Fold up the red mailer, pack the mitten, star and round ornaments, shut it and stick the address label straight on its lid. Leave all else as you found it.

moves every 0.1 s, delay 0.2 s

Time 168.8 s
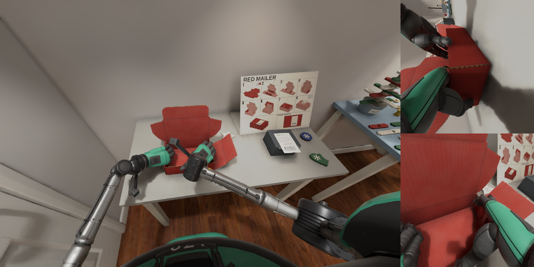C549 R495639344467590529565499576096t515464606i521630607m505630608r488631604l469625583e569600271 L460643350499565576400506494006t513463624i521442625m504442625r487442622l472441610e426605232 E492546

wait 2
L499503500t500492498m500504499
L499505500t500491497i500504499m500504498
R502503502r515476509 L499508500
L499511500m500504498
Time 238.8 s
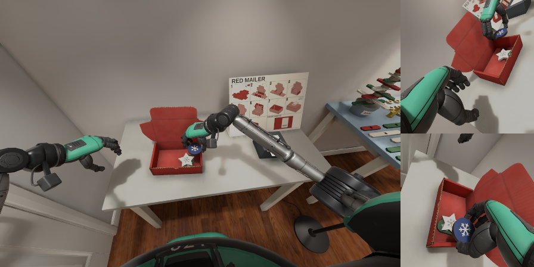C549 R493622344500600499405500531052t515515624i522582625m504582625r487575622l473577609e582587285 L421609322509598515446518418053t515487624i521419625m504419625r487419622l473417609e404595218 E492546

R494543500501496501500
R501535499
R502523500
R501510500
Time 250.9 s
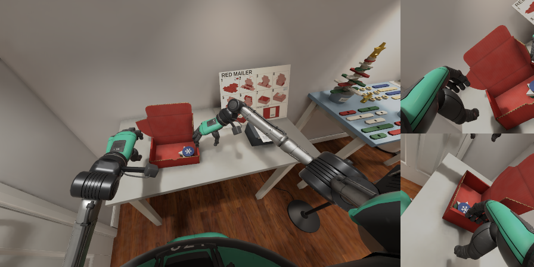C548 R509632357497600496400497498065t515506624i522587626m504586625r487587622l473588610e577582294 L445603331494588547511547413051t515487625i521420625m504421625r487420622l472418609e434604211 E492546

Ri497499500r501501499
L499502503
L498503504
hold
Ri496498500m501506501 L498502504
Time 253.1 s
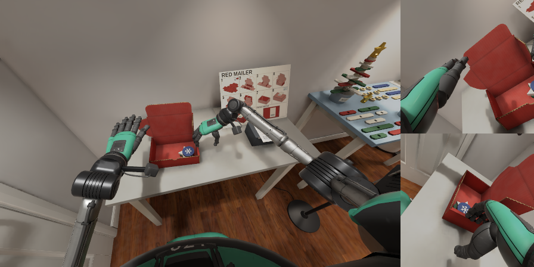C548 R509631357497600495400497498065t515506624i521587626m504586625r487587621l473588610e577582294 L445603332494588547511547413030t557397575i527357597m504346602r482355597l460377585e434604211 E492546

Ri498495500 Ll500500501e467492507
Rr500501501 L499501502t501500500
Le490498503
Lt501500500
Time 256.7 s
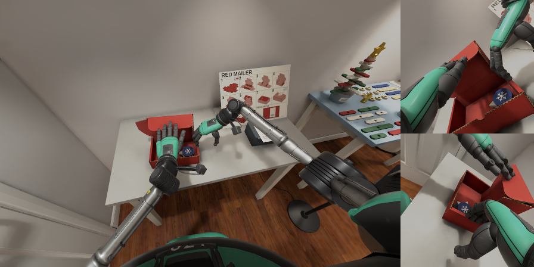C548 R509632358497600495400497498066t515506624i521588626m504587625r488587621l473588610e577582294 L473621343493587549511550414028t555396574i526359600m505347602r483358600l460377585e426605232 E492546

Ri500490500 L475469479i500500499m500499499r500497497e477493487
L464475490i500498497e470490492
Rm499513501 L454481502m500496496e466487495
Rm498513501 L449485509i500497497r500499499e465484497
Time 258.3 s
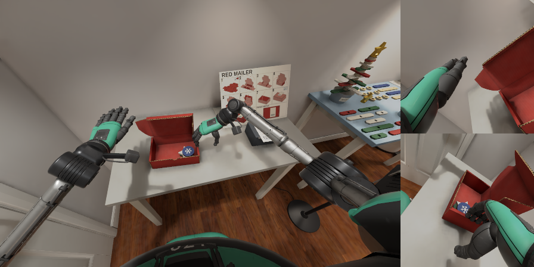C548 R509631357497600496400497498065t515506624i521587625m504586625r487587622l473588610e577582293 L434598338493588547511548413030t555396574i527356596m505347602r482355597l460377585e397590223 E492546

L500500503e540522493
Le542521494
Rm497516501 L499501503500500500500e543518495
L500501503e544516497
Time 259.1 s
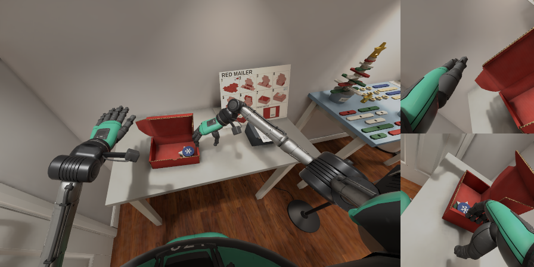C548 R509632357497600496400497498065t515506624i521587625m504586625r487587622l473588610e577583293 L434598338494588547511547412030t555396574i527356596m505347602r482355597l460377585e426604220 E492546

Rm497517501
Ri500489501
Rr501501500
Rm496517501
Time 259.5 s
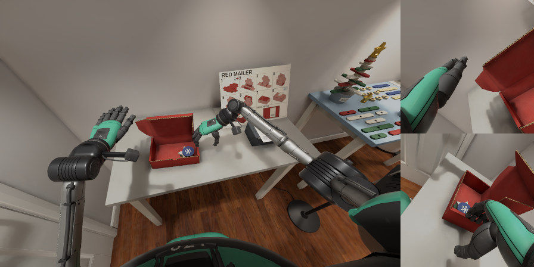C548 R509632357497600496400497498065t515506624i521587625m504586625r487587622l473588610e577583293 L434598338494588546511547412030t555396574i527356596m505347602r482355597l460377585e439606220 E492546

Ri501488500
hold
Rm497517500 Lt503502501i500502502
Lt519519512i498510511m500506506r500502502
Rr499500500 Lt521547530i496521519m499521516r502511510l502503504
Lt499575544i495527521m499533519r503521517l506509510
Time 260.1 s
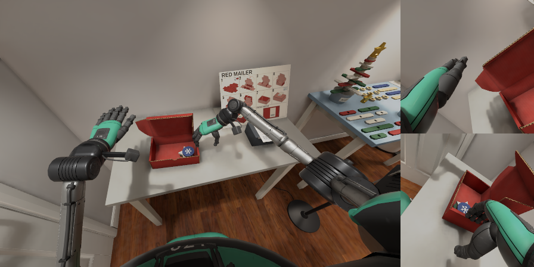C548 R509632357497600496400497498066t515506624i521587626m504587625r488588622l473588610e577582294 L434598338494588546511547412030t556397574i527357597m505347602r482355597l460377585e439606220 E492546

Lt456589539i496526516m500534515r504526518l508511511
Ri501487499 Lt446570520i498518509m500523507r503519511l508512510
Lt459540504m500514503r502517507
Lt483518497r501511504l503505504
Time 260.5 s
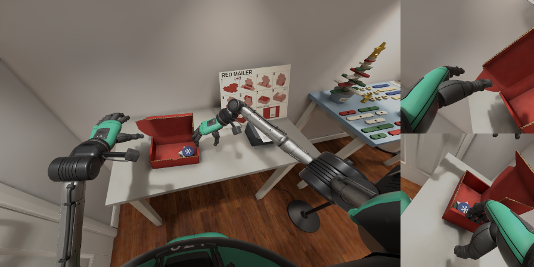C548 R509632357497600496400497498066t515506624i521587626m504587625r487588622l473588610e577583293 L434598338494588546511547412073t561470620i522384620m504380622r485376614l466385594e439606220 E492546

Lt491507498l502503502
Ri500489500 Lt493503499l502503502
L499501507498505501500t495493501i500511502m500506500r500506500l501506504e480500506
Rm497518500 L496500516495514502500t498489501i500517502m500511500r500511500l501509505e448495520
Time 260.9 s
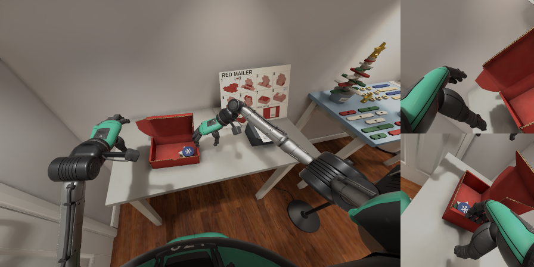C548 R509632357497600496400497498065t515506624i522585625m504586625r487587622l473588610e577583293 L434598338494588546511547412096t520511624i521394624m504393625r487393622l471393601e439606220 E492546

Ri500490500 L492500523492522503500t500488501i500515501m500512500r500511500
L490498525491525503500t500489500i500511500m500512500r500511500l501507503
L491498525491525503500t500489500i500511500m500512500r500511500l500509503
L492497525491525503500t500489500i500511500m500512500r500511500l500509503
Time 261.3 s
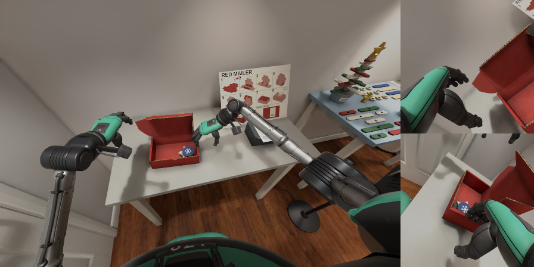C548 R509632357497600496400497498065t515506624i521586625m504587625r487587622l473588610e577582294 L433598343499591542495542409079t515501625i521409626m504404625r487403622l472402606e423604227 E492546

R501517499i499490501m497518501 L492497525491525503500t500489500i500511500m500512500r500512500l500510501
L492497526491524503500t500490500i500505500m500512500r500512500l500512500
L492497526491524503500t500491500i500505500m500505500r500505500l500511500e486477547
Ri499491500r501500499 L492497527491525503500t500498500m500505500r500505500l500505500e493475548
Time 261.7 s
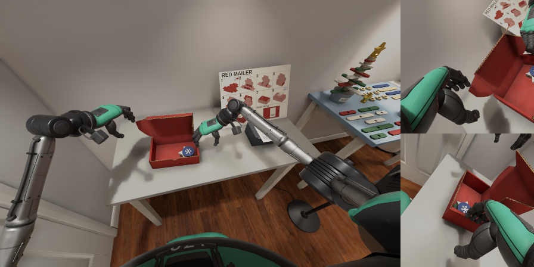C548 R509632357497600496400497498065t515506624i521586625m504587625r487587622l473588610e577583293 L431597351507595529461529413052t515488625i521423626m504419625r488417622l472414609e406596244 E492546

L493498527491525503500t500497500l500503500
Rm498517500 L493498527491524503500t500495499i500504499
L493498526491524504500t500498500i500500499
R501518500r500502500 L493498526492524504500i500499500
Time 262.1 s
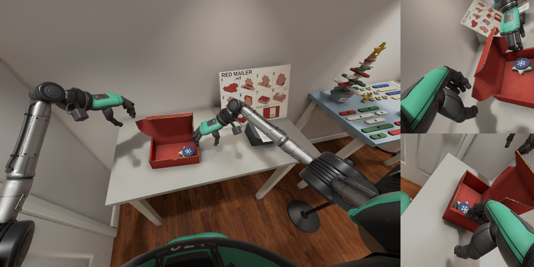C548 R509632357497600495400497498065t515506624i521586626m503587625r488586621l473588610e577583293 L428595361510599514431517429039t515481625i521427626m504427625r488426622l472424609e402585264 E492546

L496501525492523503500
Rm499517501 L500506523492520502500
Ri499492500r500501501 L504509522493517503500
L511516517495512502500
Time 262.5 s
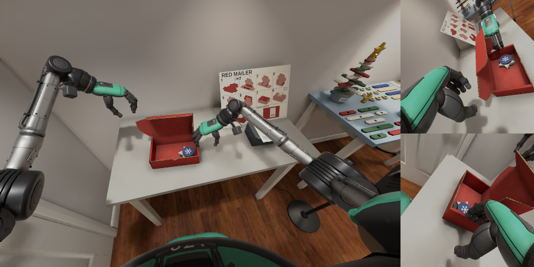C548 R509632358497600495400497498065t515506624i521586625m503587625r488587621l473588610e577583294 L427594370507600499411506456036t515479625i521427625m504428625r488426622l472425609e407569284 E492546

Ri499492500 L518523512496506502500
L523530509497502501500
R500519499r499500500 L524530508498500500500
L519522501500500500500
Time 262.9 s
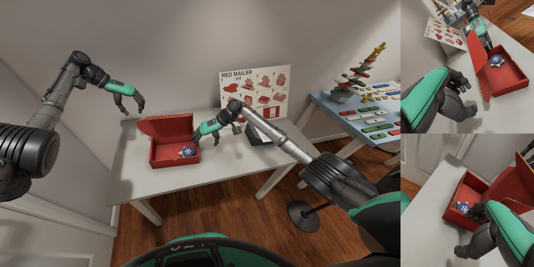C548 R509632358496600496400496498065t515506624i521586625m504587625r488588622l473588610e577583293 L432600375504599490404501473036t515479625i521427625m504428625r488426622l472425609e417555296 E492546

Ri499493501 L512513491503500500500
Rr500500499 L504508488504495500500
L500507491503489499500
L499506494502485499500
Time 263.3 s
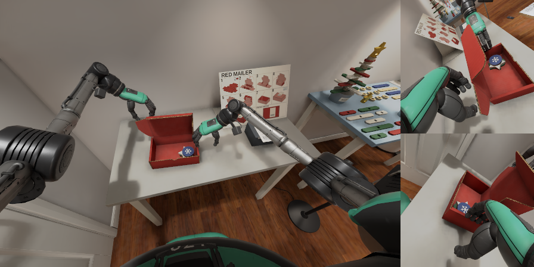C548 R508632358496600496400496498065t515506624i522586625m504587625r487588622l473588610e577583293 L440608374503599490404500474036t515479625i521427625m504428625r488426622l472425609e420562294 E492546

L500506494502482498500
Ri498494500 L502507494501475498500
L503507493500467497500
L506506494499464496500
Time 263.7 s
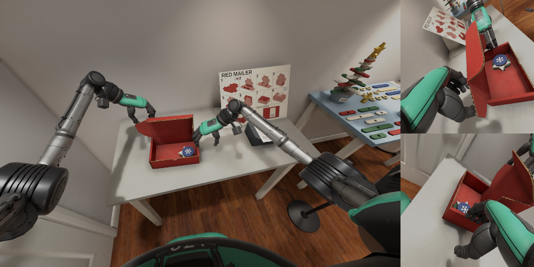C548 R509632358496600496400496498065t515506624i521586626m504587625r487587621l473588610e577583294 L441609370505600496410502455036t514479625i521427625m504428625r488426622l472425609e413575284 E492546

Rm499517501 L509505496499466496500t504499500
Rr500502500 L511505499498472497500
L512504501498478498500t505498499
Ri498495500 L511503504497485498500t505497499
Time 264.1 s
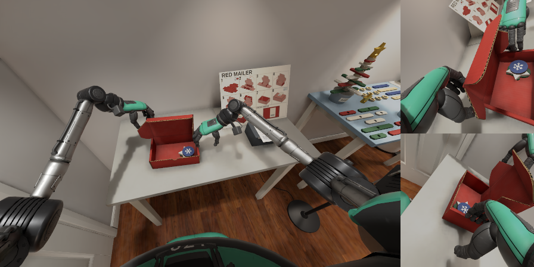C548 R509632358496600496400496498065t515506624i521586625m504587625r487587621l473588610e577583294 L443610367510599499441505420038t512480625i521427625m504428625r488426622l472425609e411586271 E492546

Rm500517500 L509502505497489499500t505496499
L505502505t505496500
Rr500500501 L503502504499497500500
Rm500517501
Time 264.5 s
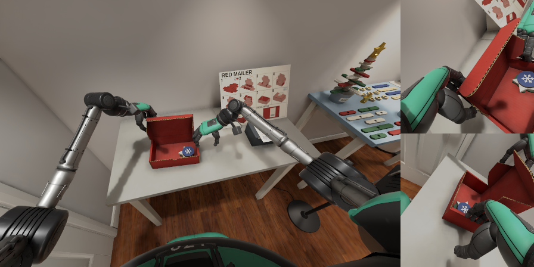C548 R509632358496600496400496498065t515506624i521586625m504587625r487588621l473588610e577583294 L446611367512599499462503408038t514480624i521427625m504428625r488426622l472425609e413589269 E492546

Ri498495501 Lt504497500
hold
Lt503497500
Rr500500499
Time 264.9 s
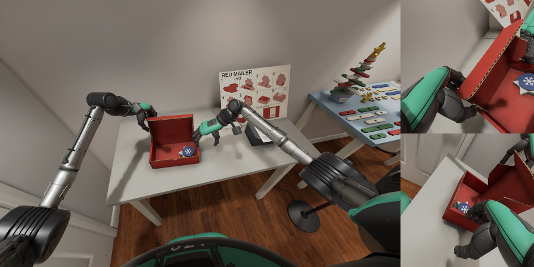C548 R509632358496600496400496498065t515506624i521586625m504587625r487588622l473588610e577583294 L447611367512599498464503407036t516479624i521427625m504428625r488426622l472425609e414589269 E492546

Ri498495500
Lt502498500
Ri498496500 L500503503
R500518499 L501505500503500500500
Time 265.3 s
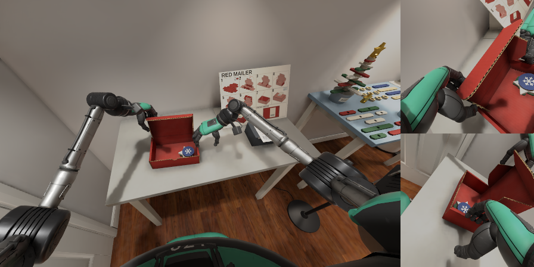C548 R509632358496600496400496498066t515506624i521586625m504588625r487587622l473588610e577583294 L447611367512599498464503407036t516478624i521427625m504428625r488426622l472425609e414589269 E492546

Rm501516501r501501500 L501509496507500501500
Ri497496501 L501511492510500501500t501499500
L502513490513500502500
R501519499499500497500 L502514489515501502500
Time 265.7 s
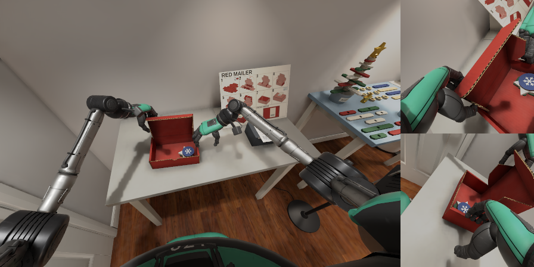C548 R509632358496600496400496498066t515506624i521586625m504587625r488587621l473588610e577583293 L447612366512599503465507407036t516478624i521427625m504428625r488426622l472425609e413591265 E492546

R502520500498500500500 L503516488516501502500i501506500
R502522500497500504500m500516501r499500500 L503518488516501502500i501508499
R501522500497500504500m500515501 L502516491515500502500t501499500i500508499
R500520499498500501500 L501512495i500508499
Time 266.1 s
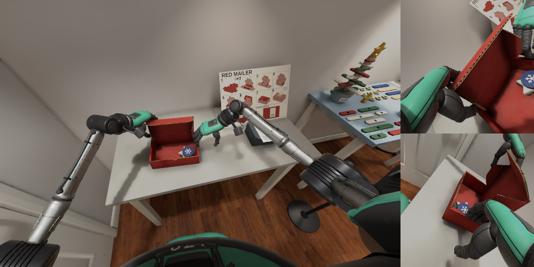C548 R509632358493600495400493498066t515506624i521587626m504588625r488588621l473588610e577583293 L448615362510597524464526410038t516479624i521423626m504428625r488427622l472425609e412597252 E492546

Rm500514502 L500508499502500501500
Rm500513502 Li501508499
Lt501499500i501509499
R499518499498500495500i498495500 L500507501501501501500
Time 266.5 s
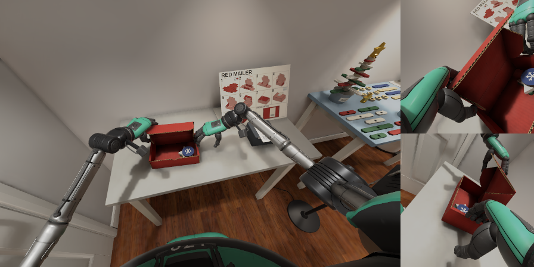C548 R509633358483598494402483498067t515506624i521587626m504589625r487588622l473588610e577585291 L448618360508592538464538415038t515479624i521425626m504428625r488427622l472425609e412599243 E492546

R499519499498500500500m499512502 L501512497507501501500i500509499
R499521499497500505500 L501517492514500502500i500510498
R499522499496500508500i498495499 L501519489517500503500t501498500
R499521499496500506500m499512502 L499519490517502505500
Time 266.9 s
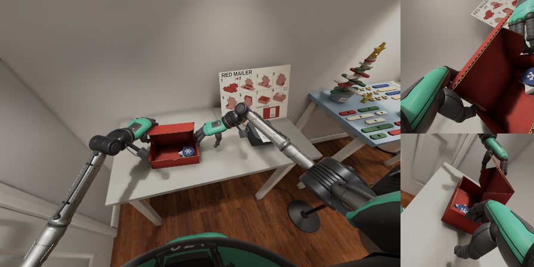C548 R509634358480598494402480497066t515506624i520587626m504588625r487588622l473588610e577585291 L448618359507590543463542417038t515480625i521426626m504428625r488427622l472425609e412599240 E492546

R498519499497500501500i500495500 L494517491512509510500
Ri501501500m499509502 L489515492506514515500i500510499
Ri502504500 L487513493501517517500t501497500i500510499
Rm498501503 L490514494497516516500
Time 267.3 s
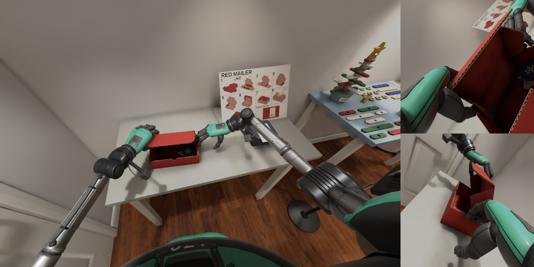C548 R510636358466594493406465498066t515506624i519582625m505592625r487588622l473588610e575587289 L448622355504578563456558431038t515480625i521426625m504428625r488427622l472425609e408598230 E492546

Rm498496503 L493515493497512512500i500506499
Rm498492503 L495512495497507508500t501496499i500505499
Rm499488502 L493496503498504505500t501496499
Rm499485502 L491476513498504504500t500499500i500504499
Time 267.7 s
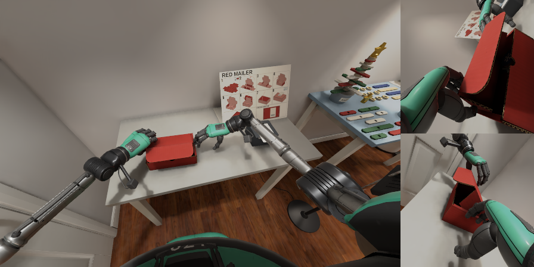C548 R509636357466594492406466498072t515506624i521586625m504601625r487588622l473588610e576587289 L445626352502578563432547444036t515480625i521430625m504428625r488427622l472425609e391585235 E492546

Rm499483502 L494458520497503503500t500501500
Rm499481501 L504452521494500501500t499502500i500499500
Rm499479501 L523460513489489496500i500495501
Rm499478500 L537474503485477492500i500494501
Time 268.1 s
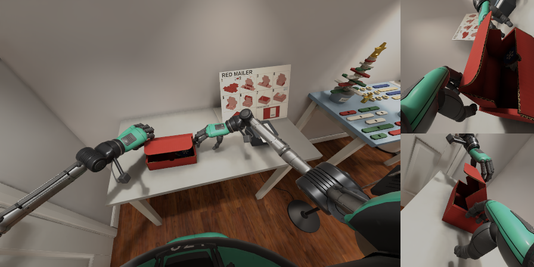C548 R509636357466594492406465498071t515506624i521586625m504599626r487588622l473588610e576587289 L443618355500579561426541446031t516477624i521434624m504428625r488427622l472425609e385577241 E492546

Rm499477500 L541487496483469490500
Rm500476499 L540492494484466489500
Rm500475499 L541496493484466488500i500499500
Rm500474498 L542497492484466488500e564522526
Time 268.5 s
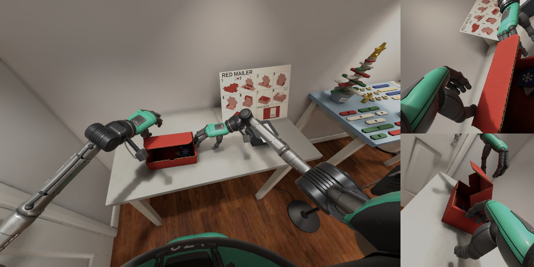C548 R509636357465593492406465498070t515506624i521586625m503596625r487588622l473588610e575587289 L455606356495590544447535423035t514478624i521429625m504428625r488427622l472425609e399589248 E492546

Rm500474498 L541497492483466489500t501502501e560511530
Rm500474498 L537497493485469490500e547501531
L524499496491481494500e526497521
Rm500503500 L509500499496493498500e508497509
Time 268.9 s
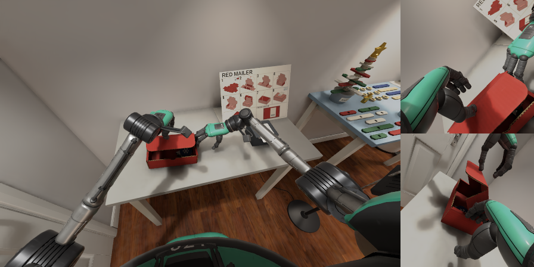C548 R509635358465593492406465498066t515506624i521586625m503590625r487588622l473588610e575587289 L471604351496598519495519402035t514478624i521428625m504428625r488427622l472425609e424599258 E492546

Ri500488502m500516502
Ri500486502m500517502
Ri499484502
Ri499483502
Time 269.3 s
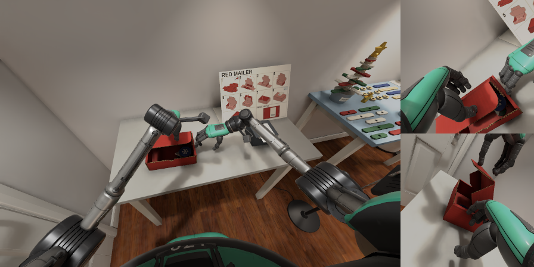C549 R509637357467594491406466498065t515506624i521596624m503577625r487588622l473588610e575587289 L477604349499599510513510401037t515480625i521428625m504428625r488427622l472425609e431598263 E492546

Ri499482502
Ri500481501 L500501500
Ri500480500
Ri500479500
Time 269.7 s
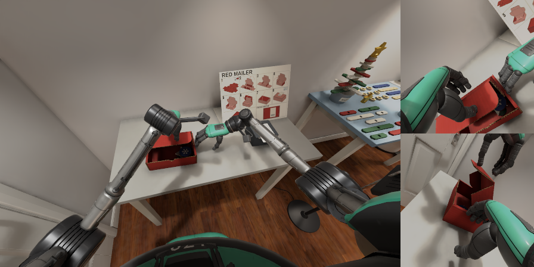C549 R509637357466594491406466499069t515506624i521594625m503586626r487588622l473588610e575587289 L477604349499599510512510401037t515480625i521428625m504428625r488427622l472425609e431598263 E492546

Ri499478500
Ri499478499
R503504498i499477499
R503493499i499476499 Lt500499499
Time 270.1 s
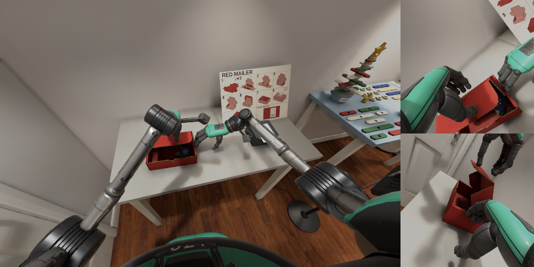C549 R509636357466594491406466499068t515506624i521592625m503586626r487588622l473588610e575587289 L477604349499599510512510401037t515480625i521428625m504428625r488427622l472425609e431598263 E492546

R499490500501496496500
R490490502502490499500i500503500
R487498500502490499500i501515501
R491503500i501516501
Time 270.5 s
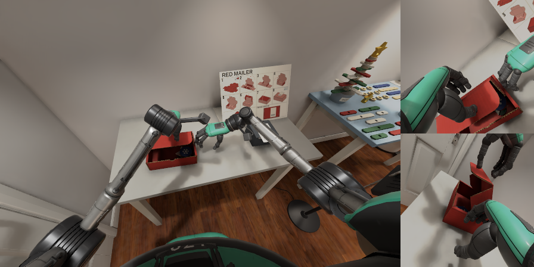C549 R509634356469595491405468497056t515506624i520569624m503586626r487588622l473588610e576586289 L477604349499599510512510401036t515479624i521428625m504428625r488427622l472425609e431598262 E492546

R496507499
R499507500
R501508500m501501499
R501508500
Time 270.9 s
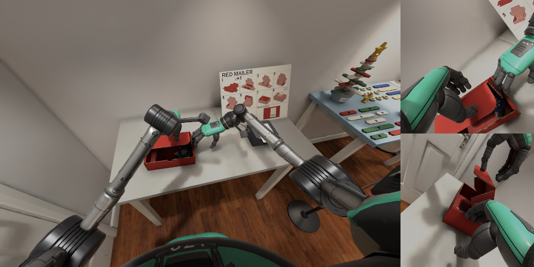C549 R506635357471595489406469488064t515507624i521586626m503586626r487588622l473588610e572585292 L477604349499599510512510401036t515478624i521428625m504428625r488427622l472425609e431598262 E492546

R500507500m501501500
hold
R500505499500499499500m500500501
hold
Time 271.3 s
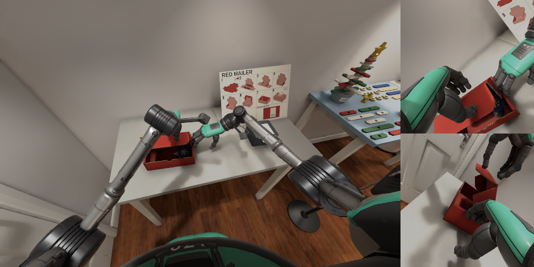C549 R505637357469595490406468488065t515506624i521586626m505587624r487588622l473588610e571586292 L477604349499599510512510401036t515479624i521428625m504428625r488427622l472425609e431598263 E492546

hold
R501504499
R507500500
R514497504500502497500m499499502
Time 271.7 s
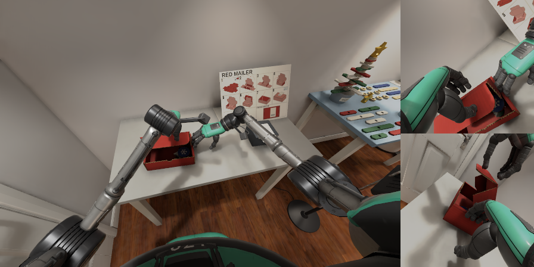C549 R505637357469594490406468487066t515506624i521586626m504588624r487588622l473588610e571586292 L477604349499599510512510401036t515479624i521428625m504428625r488427622l472425609e431598262 E492546

R513497520501510491500m500498501
R507500536502518486500m500499500
R497503544502520484500
R490506544502519486500
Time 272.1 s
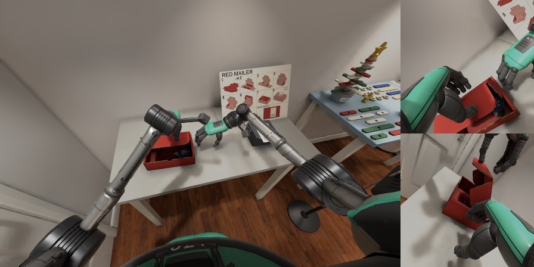C549 R510636362476597493403475496065t515506624i521586626m504587626r487588622l473588610e573585292 L477604349499599510512510401036t515479624i521428625m504428625r488427622l472425609e431598262 E492546

R481507539501515488500
R476508532500512490500
R470505517500509493500 L500500500
R467504502501507496500
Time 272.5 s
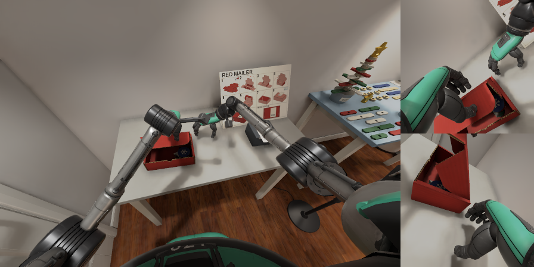C549 R506639379493600497402494519065t515506624i521586626m504587626r487588622l473588610e563578301 L477604349499599510512510401036t515479624i521428625m504428625r488427622l472425609e431598262 E492546

R467503492501505497500
R470503488500504498500
R478501488e500506496
R485501487500501500500e506506496
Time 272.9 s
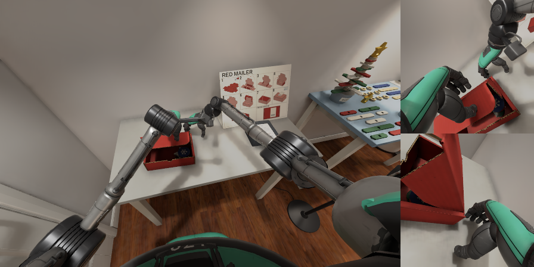C549 R494641380499600497404500528065t515506624i521586626m504587626r487588622l473588610e553575304 L477604349499599510512510401036t515479624i521428625m504428625r488427622l472425609e431598262 E492546

R493501491
hold
R500500500
hold
